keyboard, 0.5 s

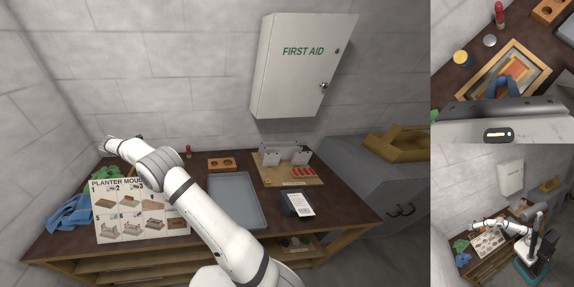R -362 545 579, 32 84 44, 81 0 -59, 21. Base. Head -5 36. Camera 704, 0 59 81, 100 0 0

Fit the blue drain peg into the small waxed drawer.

> a1 f19 w1 x21
